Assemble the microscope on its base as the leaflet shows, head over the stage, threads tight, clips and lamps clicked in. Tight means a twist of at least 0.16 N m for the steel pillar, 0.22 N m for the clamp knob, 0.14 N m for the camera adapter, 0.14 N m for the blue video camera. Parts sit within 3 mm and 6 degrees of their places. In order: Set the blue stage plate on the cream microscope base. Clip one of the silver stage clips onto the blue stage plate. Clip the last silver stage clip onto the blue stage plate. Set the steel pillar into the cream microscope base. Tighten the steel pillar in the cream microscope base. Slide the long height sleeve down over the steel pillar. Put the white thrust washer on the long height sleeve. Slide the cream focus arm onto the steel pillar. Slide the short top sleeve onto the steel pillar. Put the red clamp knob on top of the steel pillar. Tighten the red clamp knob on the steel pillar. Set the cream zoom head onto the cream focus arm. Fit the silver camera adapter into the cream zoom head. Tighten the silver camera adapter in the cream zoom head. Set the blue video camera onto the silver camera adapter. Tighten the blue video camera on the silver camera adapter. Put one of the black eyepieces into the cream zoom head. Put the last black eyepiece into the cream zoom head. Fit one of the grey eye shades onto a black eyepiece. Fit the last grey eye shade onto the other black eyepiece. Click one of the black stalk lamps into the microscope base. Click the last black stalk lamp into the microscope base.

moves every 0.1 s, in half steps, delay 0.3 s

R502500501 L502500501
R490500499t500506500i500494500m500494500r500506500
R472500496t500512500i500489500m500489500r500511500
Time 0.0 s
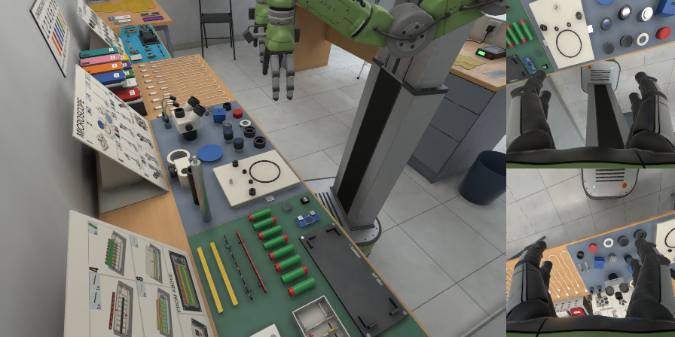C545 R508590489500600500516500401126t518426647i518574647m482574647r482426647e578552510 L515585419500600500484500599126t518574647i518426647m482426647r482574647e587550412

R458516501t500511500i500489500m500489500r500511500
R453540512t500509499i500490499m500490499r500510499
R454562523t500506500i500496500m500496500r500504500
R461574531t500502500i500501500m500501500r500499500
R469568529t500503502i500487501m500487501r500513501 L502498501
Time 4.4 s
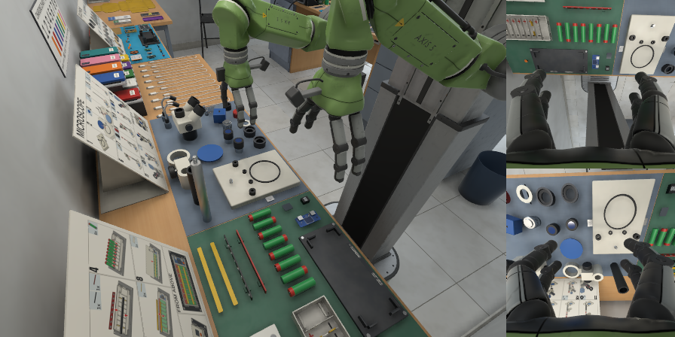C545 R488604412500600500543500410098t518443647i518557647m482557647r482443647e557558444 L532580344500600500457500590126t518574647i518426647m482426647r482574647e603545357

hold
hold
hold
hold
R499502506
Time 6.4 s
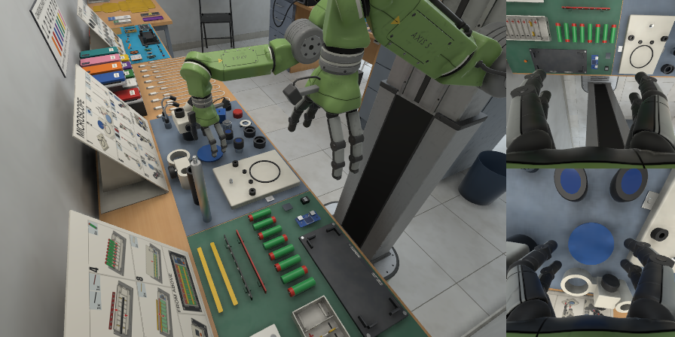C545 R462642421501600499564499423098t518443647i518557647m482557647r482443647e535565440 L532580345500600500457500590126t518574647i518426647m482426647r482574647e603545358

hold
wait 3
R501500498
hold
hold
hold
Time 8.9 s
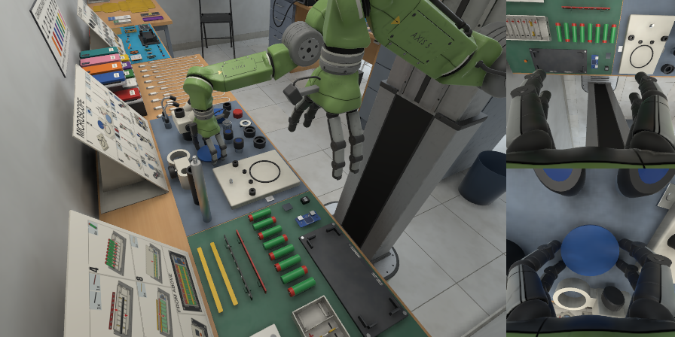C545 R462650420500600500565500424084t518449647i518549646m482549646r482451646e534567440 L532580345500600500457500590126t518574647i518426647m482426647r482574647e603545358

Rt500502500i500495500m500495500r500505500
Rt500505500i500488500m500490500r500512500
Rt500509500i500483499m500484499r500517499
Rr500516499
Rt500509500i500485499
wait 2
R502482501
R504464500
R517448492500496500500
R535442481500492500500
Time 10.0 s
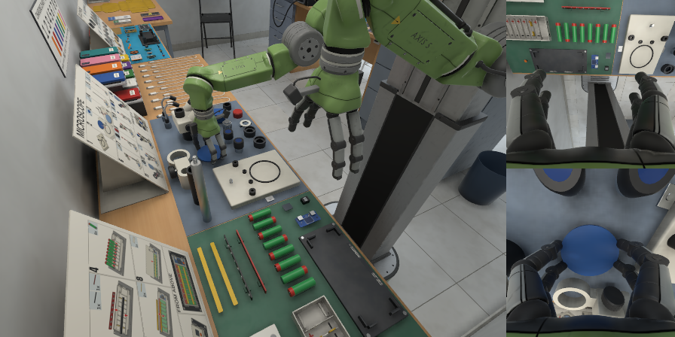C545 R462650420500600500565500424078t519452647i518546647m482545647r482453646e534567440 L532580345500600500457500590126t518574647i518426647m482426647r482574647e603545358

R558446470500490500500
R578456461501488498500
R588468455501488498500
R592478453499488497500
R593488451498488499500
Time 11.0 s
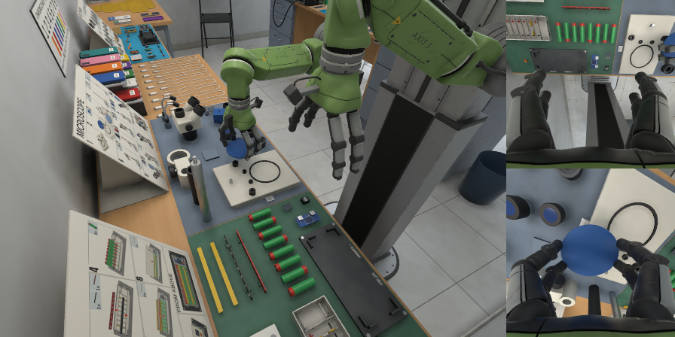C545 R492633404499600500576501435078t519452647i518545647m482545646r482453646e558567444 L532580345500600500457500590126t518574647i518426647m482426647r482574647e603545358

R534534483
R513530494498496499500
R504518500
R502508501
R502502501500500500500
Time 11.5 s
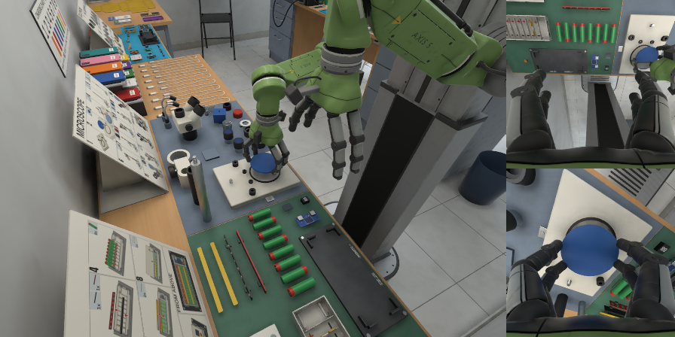C545 R509639395500600500582500443078t519452647i518545647m482545646r482453646e564569448 L532580345500600500457500590126t518574647i518426647m482426647r482574647e603545358

hold
hold
R499504502
R499512502
R499514502
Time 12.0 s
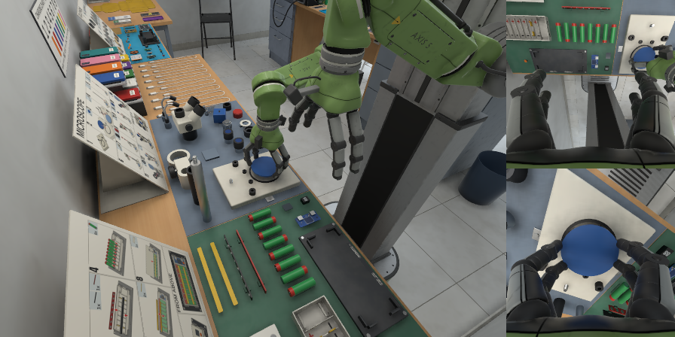C545 R509642395500600500582500443078t519452647i518545647m482545646r482453646e564569448 L532580345500600500457500590126t518574647i518426647m482426647r482574647e603545358

R502510501
R502508501
R502508501
hold
hold
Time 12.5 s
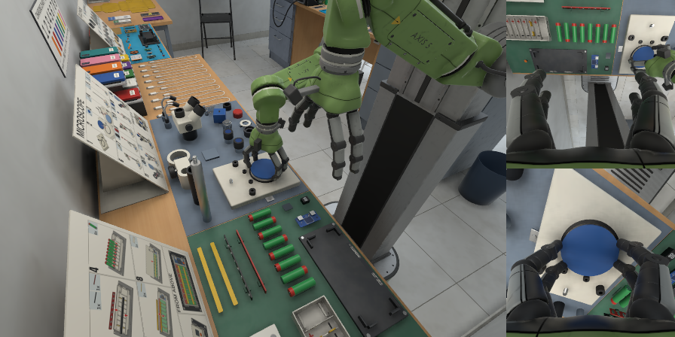C545 R509645395500600500582500443078t519452647i518545647m482545646r482453646e564570448 L532580345500600500457500590126t518574647i518426647m482426647r482574647e603545358

hold
Rt500507500i500489500m500490500r500512500
Rt500502500i500496500m500496500r500504500
Rt500499500i500501500m500501500r500499500
R502502501t500499500i500501500m500501500r500499500
Rt500498500i500502500m500502500r500498500
Rt500498500i500502500m500502500r500498500
Rt500494500i500507500m500507500r500494500
Rt500493500i500509500m500510500r500493500
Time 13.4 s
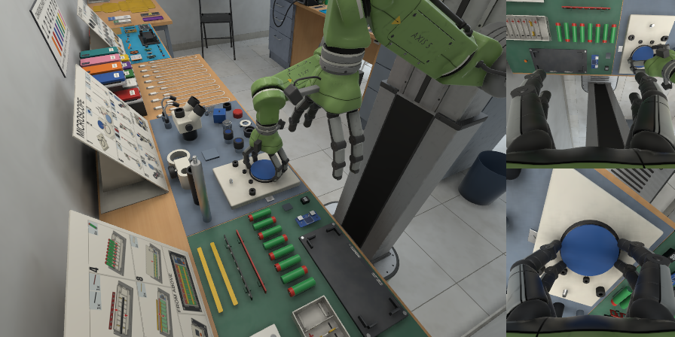C545 R509646395500600500582500443081t519450647i518547646m482546647r482451646e564570448 L532580345500600500457500590126t518574647i518426647m482426647r482574647e603545358

Rt500495500m500507500r500494500
Rt499500500i500502500m500503500r500498500
Rt500502500
Rt500502500r500501500
R502496501t500505500i500497500m500497500r500503500
R502480501t500510500i500492500m500492500r500509500e500488500 Le500502500
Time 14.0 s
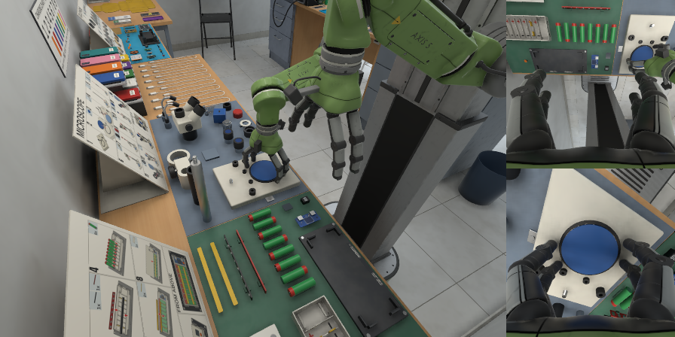C545 R509646395500600500582500443095t518444647i518556647m482555647r482444646e564570448 L532580345500600500457500590126t518574647i518426647m482426647r482574647e603545358

R498462503t500511500i500488500m500488500r500513500
R487456513i500488500m500488500r500512500
R472460527t500504500i500488500m500488500r500512500
R451460550501508498500t500503500i500488500m500488500r500512500
R440460569503516499500t500505500i500488500m500488500r500512500
R435460580502522501500t500508500i500488500m500488500r500512500
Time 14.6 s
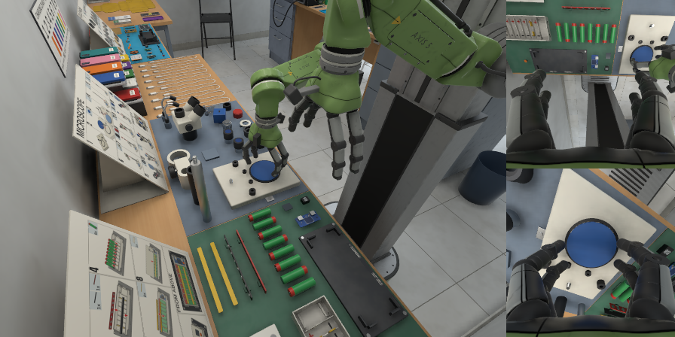C545 R508640396500600499582500443072t518456647i518545647m482544647r482456646e564568448 L532580345500600500457500590126t518574647i518426647m482426647r482574647e603545358

R436464585502526501500t500512500i500488500m500488500r500512500
R438468591502526501500t500512500i500488500m500488500r500512500
R441470593502526501500t500512500i500495500m500495500r500505500
R445474595502528501500t500512500i500495500m500495500r500505500
R446476596503530499500t500503499i500494499m500494499r500505499
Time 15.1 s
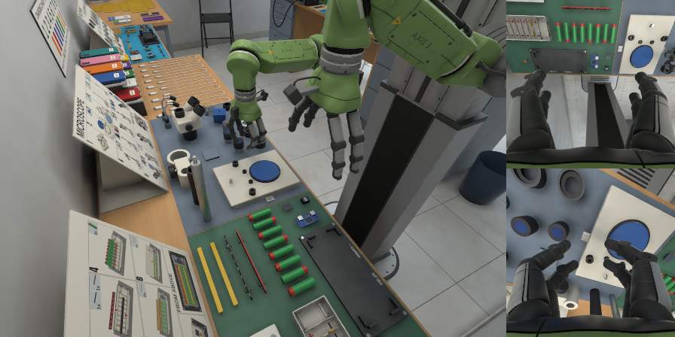C545 R492629414500600499573499432045t518466647i518527647m482527647r482474647e562566447 L532580345500600500457500590126t518574647i518426647m482426647r482574647e603545358

R447478599503530499500t500502500i500498500m500498500r500502500
R448480602502530501500t500502500i500499500m500498500r500501500
R450484601502532501500t500507499i500495498m500495498r500505498
R450488601502532501500t500501500i500499500m500501500r500500501
R450492601503534499500t500500501i500501500
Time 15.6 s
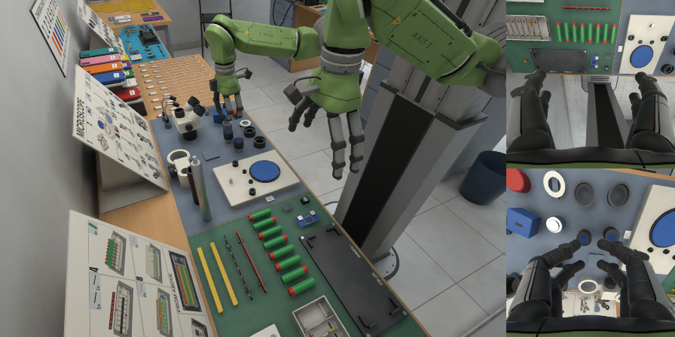C545 R477623439501600499553499415023t518478646i518517646m482517646r482483646e553564447 L532580345500600500457500590126t518574647i518426647m482426647r482574647e603545358

R449494600503536499500t500499501i500503501m500503501r500497501
R447500599502538501500
R448506597503538502500
R449514588503540502500
R448522578502540501500
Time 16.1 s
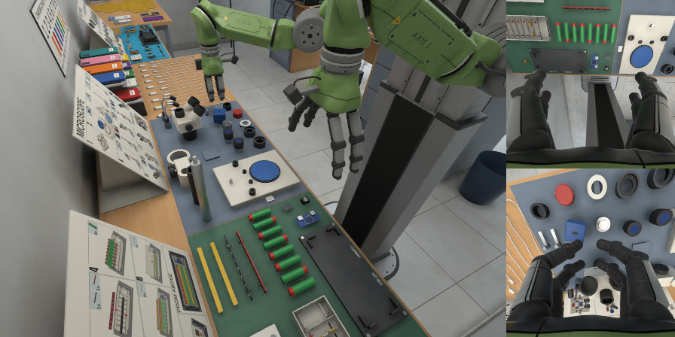C545 R463620466501600499526499403019t518482647i518517646m482518646r482483647e538561452 L532580345500600500457500590126t518574647i518426647m482426647r482574647e603545358

R446532566502540501500
R447542552501538503500
R455558536502536504500
R466566521502534504500
R483558508501522503500
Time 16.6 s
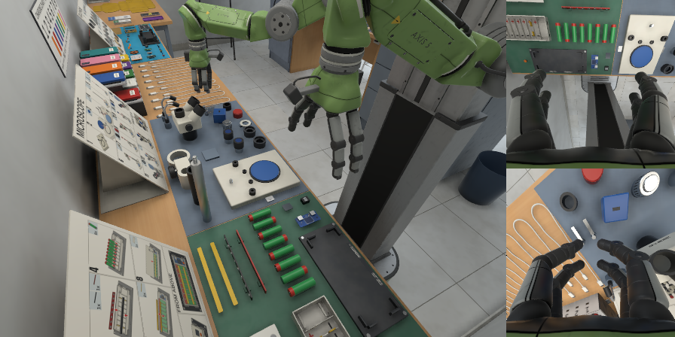C545 R449626488502600499490499401020t518482647i518518646m482518646r482482647e521557463 L532580345500600500457500590126t518574647i518426647m482426647r482574647e603545358

R495540501501510503500
R501522498
R502508497
hold
hold
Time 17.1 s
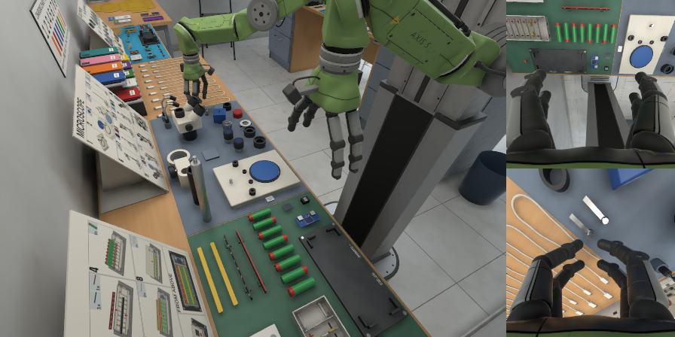C545 R441640494501600499467500406020t518482647i518518646m482518646r482482647e509553468 L532580345500600500457500590126t518574647i518426647m482426647r482574647e603545358

hold
R504512498
R507526497502502501500
R507532497
R505526499
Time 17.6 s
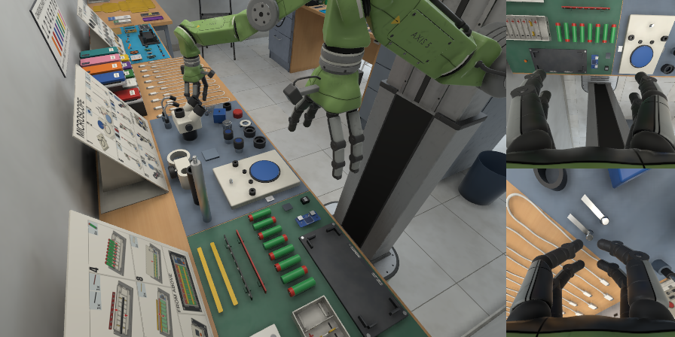C545 R441642494500600500467500406020t518482647i518518646m482518646r482482647e509553468 L532580345500600500457500590126t518574647i518426647m482426647r482574647e603545358

R503514499
hold
hold
Rt500504499i500498500m500498500r500503500
Rt500506499i500496500m500495500r500505500
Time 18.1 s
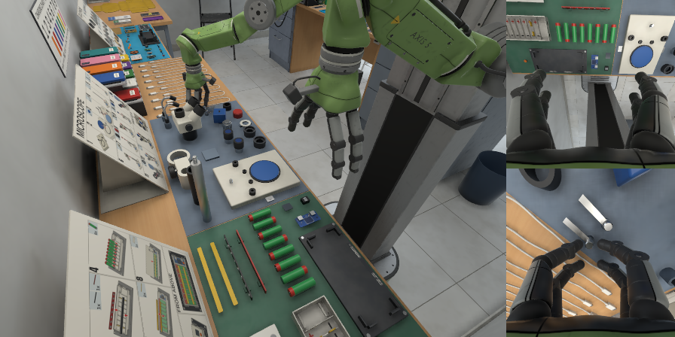C545 R442649494500600500466500406020t518482647i518518646m482518646r482482647e507552469 L532580345500600500457500590126t518574647i518426647m482426647r482574647e603545358

Ri500496500r500505500
Rt500504500i500496500m500495500r500505500
Rt500499500i500496500m500495500r500505500
Ri500495500m500495500r500505500
Ri500498500m500495500r500505500
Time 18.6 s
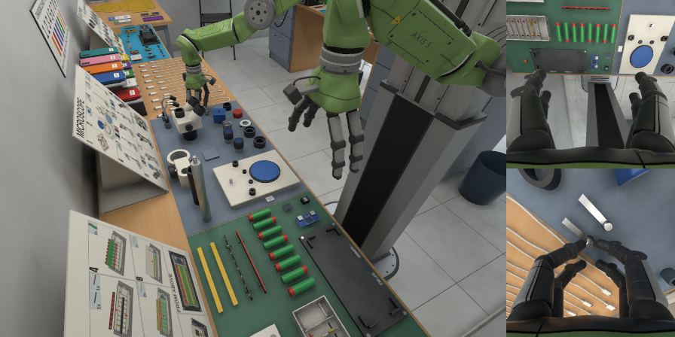C545 R442648494500600500466500406012t518487646i518515646m482514647r482486647e507552469 L532580345500600500457500590126t518574647i518426647m482426647r482574647e603545358

Ri500501500m500495500r500505500
Ri500498499m500499499r500502499
Rt500512495i500483492m500485492r500515492
Rt500522489i500469482m500472481r500529481
Rt500528484i500462474m500464474r500536473
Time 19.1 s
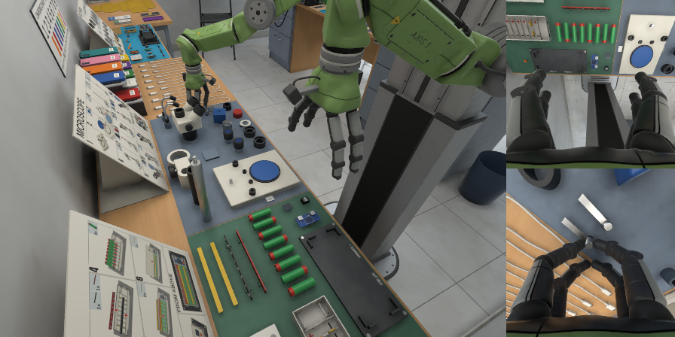C545 R442648494500600500466500406011t518485647i518512647m482507647r482493647e507552469 L532580345500600500457500590126t518574647i518426647m482426647r482574647e603545358

Ri500463475r500535474
Rt500526485i500464476m500466476r500534475
Rt500524487i500467479m500469479r500531478
Rt500517492i500474486m500477486r500524486
Rt500511495i500483492m500485492r500515492
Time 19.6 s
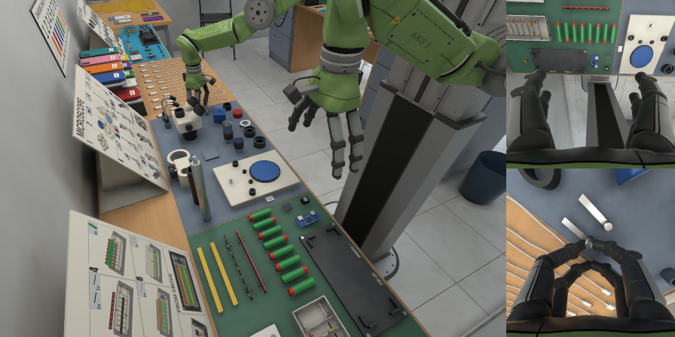C545 R442649494500600500466500406005t518488645i518509645m482505644r482495645e507552469 L532580345500600500457500590126t518574647i518426647m482426647r482574647e603545358

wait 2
R503480499t500512495m500484492r500516492
R505462499
R518446494t500514494i500481491m500482491r500518491
R532436486t500517492i500477488m500479488r500522487
R552436468t500519490i500473485m500475485r500525484
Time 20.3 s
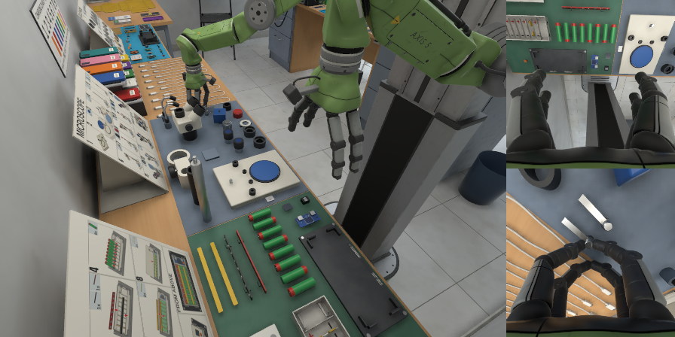C545 R441647494500600500466500406006t518487646i518509646m482505645r482495645e508553468 L532580345500600500457500590126t518574647i518426647m482426647r482574647e603545358

R567442447t500522489i500470482m500472482r500529482
R573456430t500524487i500467479m500469479r500532479
R569466421t500526485i500464475m500466475r500534475
R565478413
R561484408
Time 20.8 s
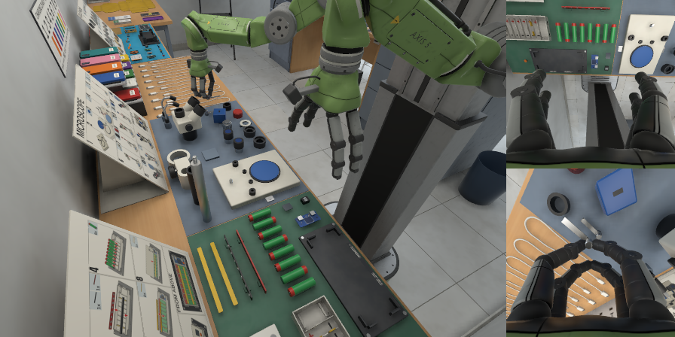C545 R451632488499600501466500406005t518487646i518509645m482505645r482495645e524561461 L532580345500600500457500590126t518574647i518426647m482426647r482574647e603545358

R557490403m500466476
R551492400
R549496401
R545498399
R545500396
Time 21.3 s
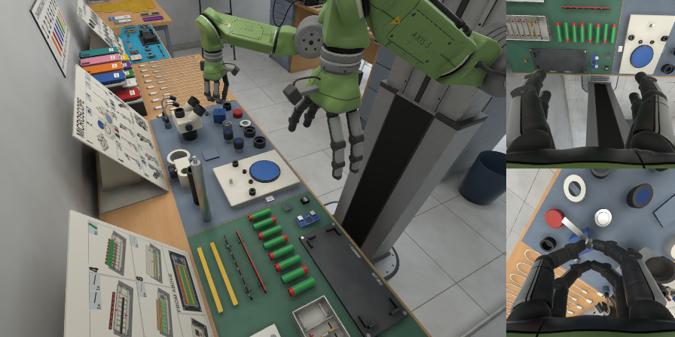C545 R467626465499600501466501406005t518488645i518509645m482505644r482496645e544567451 L532580345500600500457500590126t518574647i518426647m482426647r482574647e603545358

R540502396
R539506397
R537508396
R536510395
R534510394
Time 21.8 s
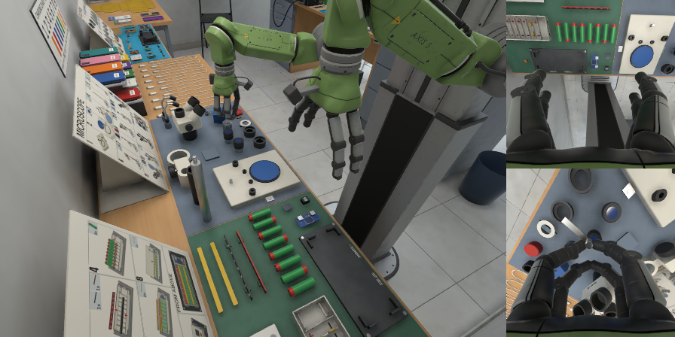C545 R478625438499600501466501406005t518488645i518509645m482505644r482496645e555569446 L532580345500600500457500590126t518574647i518426647m482426647r482574647e603545358

R532512393
R531514395
R529520394
R526524399
R524532411
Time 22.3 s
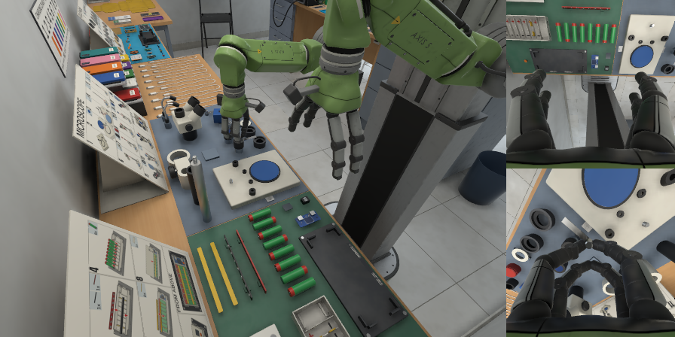C545 R487628411500600502466501406005t518488645i518509645m482505644r482496645e556570444 L532580345500600500457500590126t518574647i518426647m482426647r482574647e603545358

R521538431
R512536461
R507530485
R504520498
R502510501t500523488i500466479m500469479r500531479
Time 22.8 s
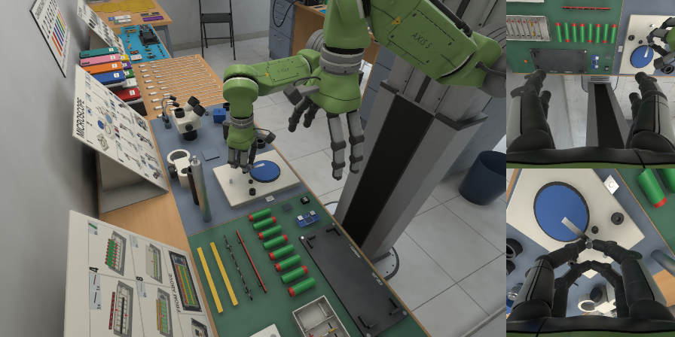C545 R493636387500600502466501406005t518488645i518509645m482505644r482496645e551571437 L532580344500600500457500590126t518574647i518426647m482426647r482574647e603545358

Rt500517492i500474486m500476486r500524486
Rt500511496i500483492m500485493r500515492
hold
Rt500512495m500484492
hold
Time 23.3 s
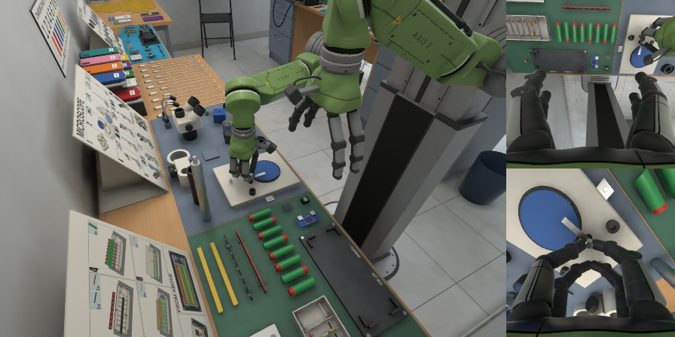C545 R493640385500600501466501406005t518488645i518509646m482505645r482495645e550572436 L532580345500600500457500590126t518574647i518426647m482426647r482574647e603545358

hold
R502506504497498501500
R501514505496498502500
R501516505
R502512501
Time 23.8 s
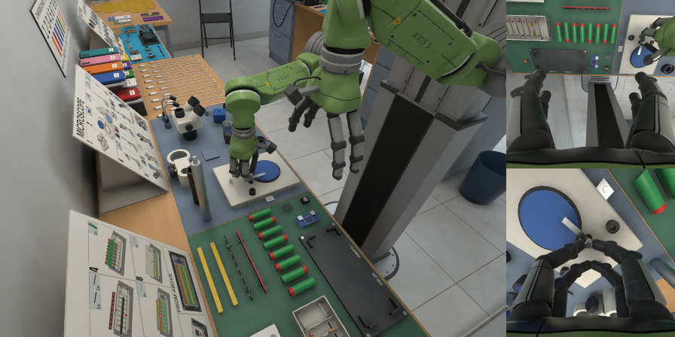C545 R493640385500600500466500406006t518487646i518509646m482505645r482495645e550572436 L532580345500600500457500590126t518574647i518426647m482426647r482574647e603545358

hold
R502502501
hold
hold
R502504501
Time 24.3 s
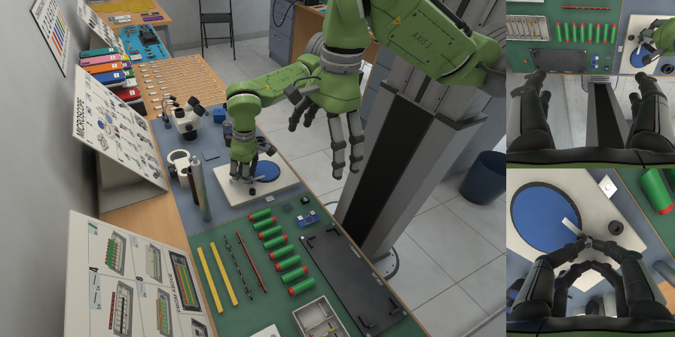C545 R493644385499600499467499406006t518487646i518509646m482505645r482495645e551573437 L532580345500600500457500590126t518574647i518426647m482426647r482574647e603545358

R502510501
R502514501
R503516502t500515493i500479490m500480489r500520489
Rt500518491i500476488m500476486r500523486
R503512502t500521489i500473485m500473483r500527483
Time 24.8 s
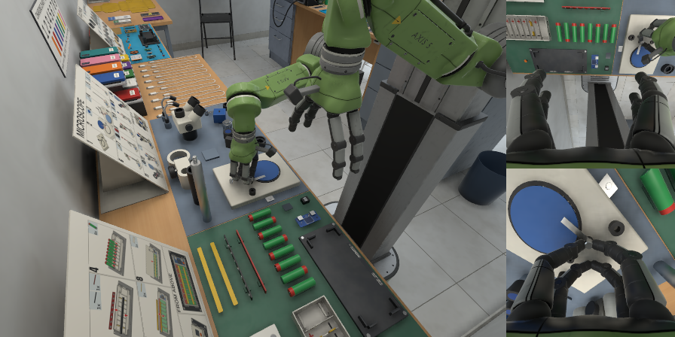C545 R493645385499600499467498406006t518487646i518509645m482505645r482495645e551573437 L532580345500600500457500590126t518574647i518426647m482426647r482574647e603545358

Rt500523488i500469482m500470480r500530480
Rt500525486i500466479m500467477r500533477
R504508500t500526485i500465477m500466475r500535475
R504500500
R504492500
R504492500
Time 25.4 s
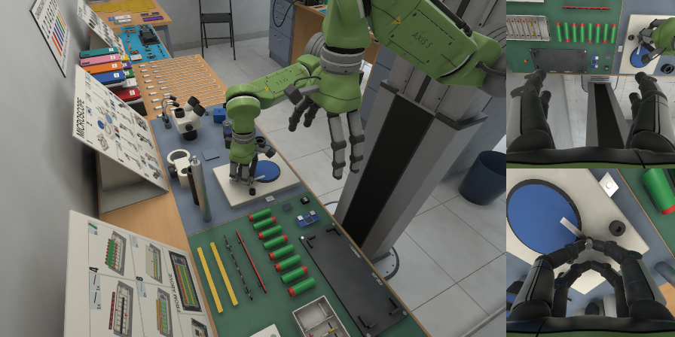C545 R493645385499600499467498406005t518488645i518508645m482505645r482495645e551573436 L532580345500600500457500590126t518574647i518426647m482426647r482574647e603545358

hold
hold
Rt500520490i500472484m500473483r500527483
Rt500507497i500489495m500490495r500510495
Rt500499500i500500499m500501500r500499500
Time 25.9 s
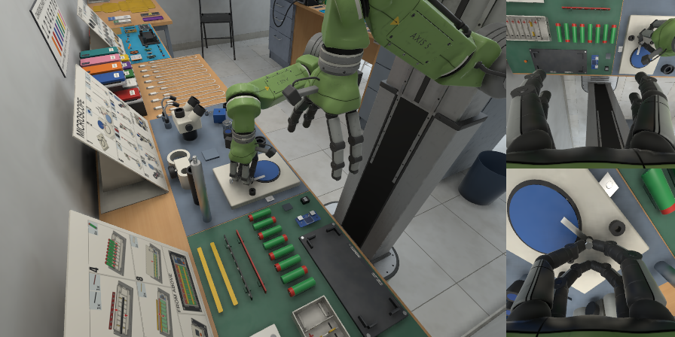C545 R493645385499600499467499406005t518488645i518509645m482505645r482495645e551573437 L532580344500600500457500590126t518574647i518426647m482426647r482574647e603545358

Rt500499500i500501500
Rt500499500i500501500m500501500r500499500
Rt500498500i500501500m500501500r500499500
Rt500497499i500503499m500503499r500497499
hold
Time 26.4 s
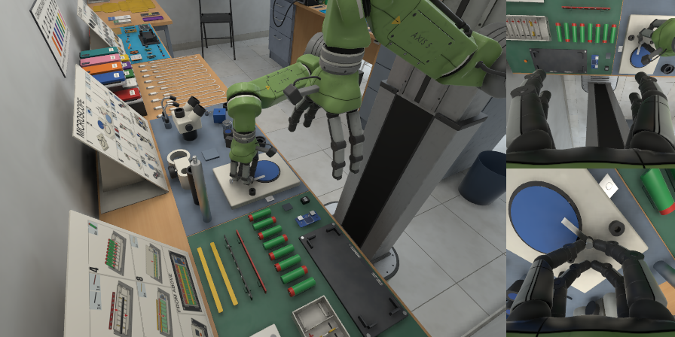C545 R493644385499600499467499406010t518486646i518511646m482507645r482493646e551573437 L532580345500600500457500590126t518574647i518426647m482426647r482574647e603545358

Rt500499500i500503500m500504500r500497500
Ri500503501m500507501r500493501
R502496501t500500501i500503501m500507501r500493501
R502478501m500506501r500494501
R501462503m500503501
R498460511500498500500i500501501r500498501
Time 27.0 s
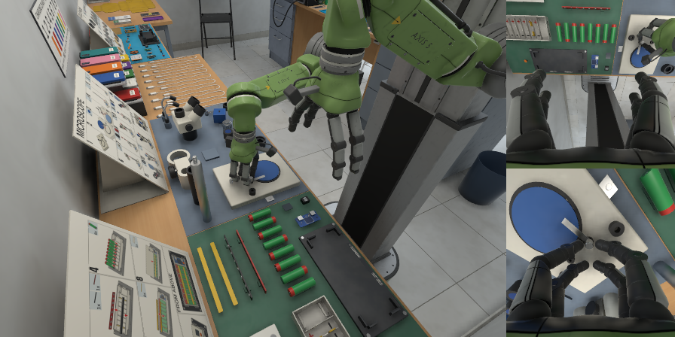C545 R493644385499600499467499406016t518483645i518515646m482512645r482489645e551573437 L532580345500600500457500590126t518574647i518426647m482426647r482574647e603545358

R493468524
R483468548500496500500i500501500
R475462569500496500500
R471460586501496498500t500499501
R471462594503494499500
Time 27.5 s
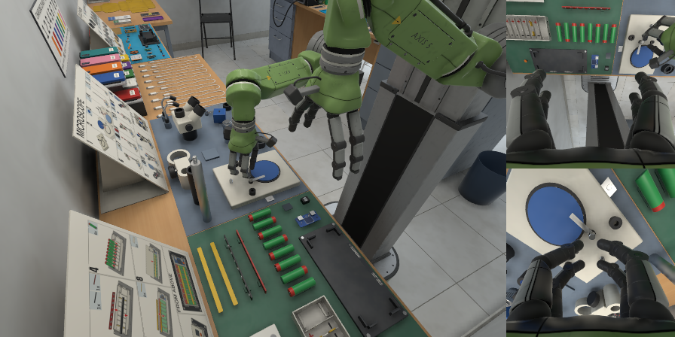C545 R493637388499600499468498405019t518483646i518518647m482518646r482482647e552572438 L532580345500600500457500590126t518574647i518426647m482426647r482574647e603545358

R472466600503494499500
R475468599502494501500
R476472600
R474474604503496499500
R476480605503494499500
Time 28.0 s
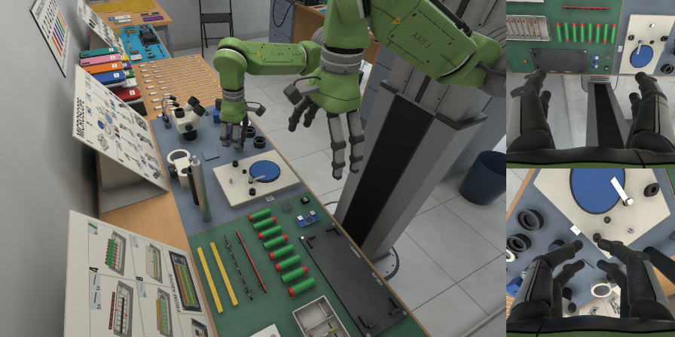C545 R485627410499600498472498404020t518482647i518518646m482518646r482482647e555570444 L532580345500600500457500590126t518574647i518426647m482426647r482574647e603545358

R476484605503492499500
R476488605503494499500
R474492604503494499500
R472498604503494499500
R468504602502492501500
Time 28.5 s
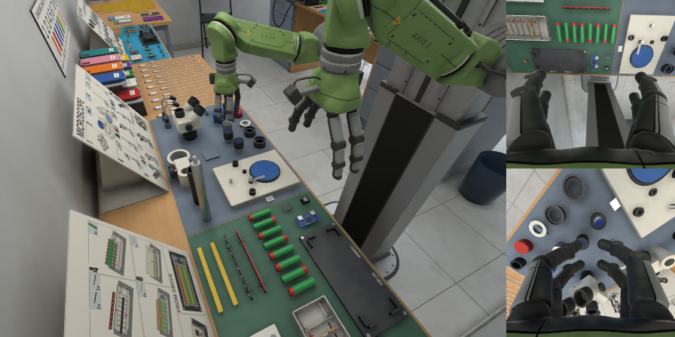C545 R478621436499600498477498403020t518482647i518518646m482518646r482482647e555568446 L532580345500600500457500590126t518574647i518426647m482426647r482574647e603545358

R461512598502492501500
R455518597503492499500
R446524589503492499500
R438532579502492501500
R428540564503492502500
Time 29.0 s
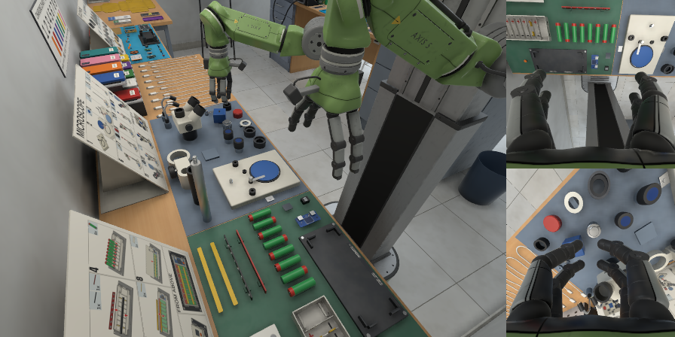C545 R470621463500600498483498401020t518482647i518518646m482518646r482482647e545567451 L532580345500600500457500590126t518574647i518426647m482426647r482574647e603545358

R423546549503492502500
R430550530501494503500
R447550514501496503500
R471544506
R489532498
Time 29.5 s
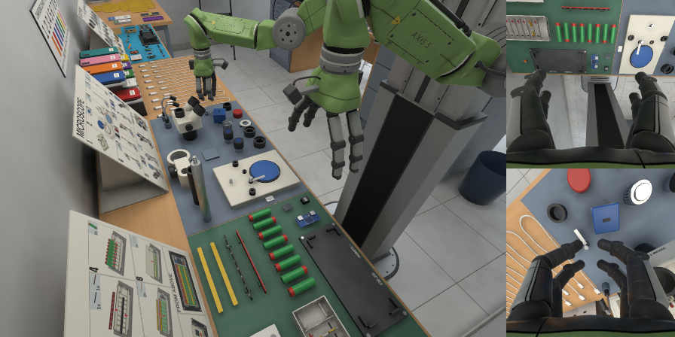C545 R453631483501600499491499400020t518482647i518518646m482518646r482482647e525562460 L532580345500600500457500590126t518574647i518426647m482426647r482574647e603545358

R499518497
R504506498
R503500499
hold
hold
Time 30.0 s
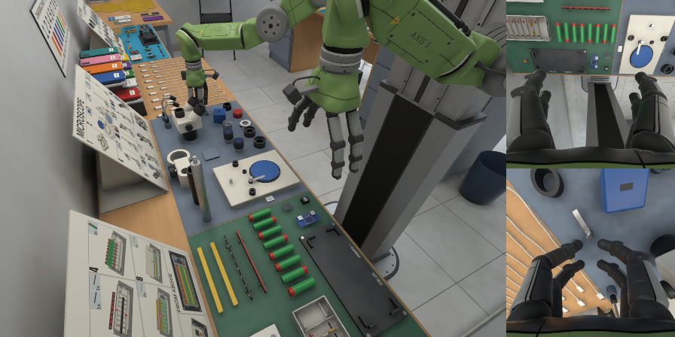C545 R445642485501600499493499400020t518482647i518518646m482518646r482482647e515559463 L532580345500600500457500590126t518574647i518426647m482426647r482574647e603545358

hold
R504510500
R507522500502500501500
R505526499
R504524498
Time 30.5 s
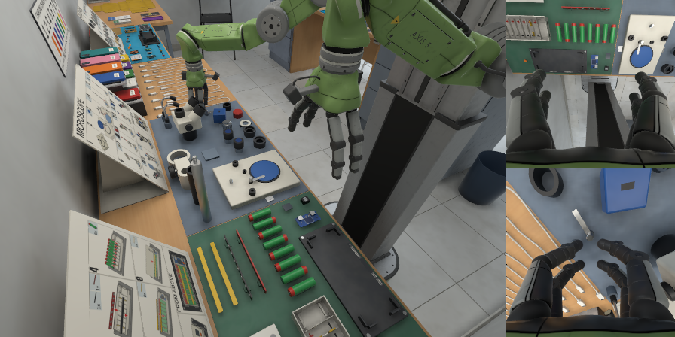C545 R445642485500600499493499400020t518482647i518518646m482518646r482482647e516559463 L532580345500600500457500590126t518574647i518426647m482426647r482574647e603545358

R503514499
hold
hold
Rt501504500i500498500m500498500r500503500
Rt501506500i500495500m500496500r500505500
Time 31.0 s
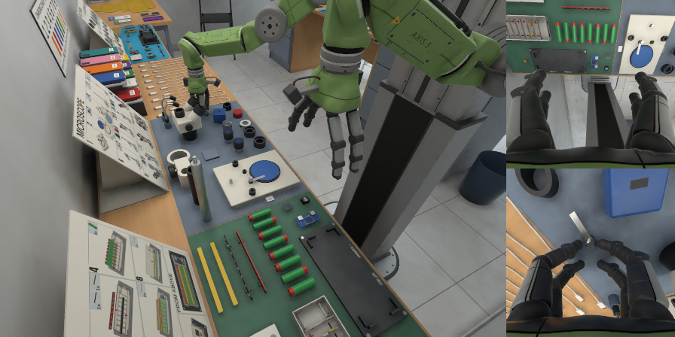C545 R445648485500600500493500400020t518482647i518518646m482518646r482482647e515559463 L532580345500600500457500590126t518574647i518426647m482426647r482574647e603545358

Rt500506500m500496500r500505500
Rt500506500i500495500m500496500r500506500
Rt500506500i500495500m500496500r500506500
Rt500501499i500499500m500496500r500506500
Rm500495500r500506500
Ri500500499m500495500r500505500
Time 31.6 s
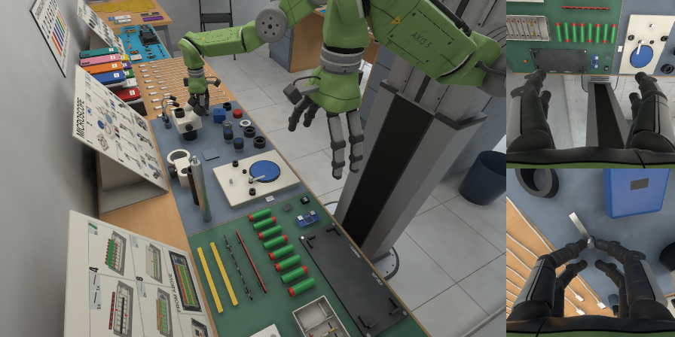C545 R445648485500600500493500400010t518488647i518514647m482514646r482487647e515559463 L532580345500600500457500590126t518574647i518426647m482426647r482574647e603545358

Rm500495500
Ri500498499m500499499r500502499
Rt500512495i500483493m500485492r500517491
Rt500522489i500469483m500471482r500531480
Rt500528483i500461475m500463473r500538471
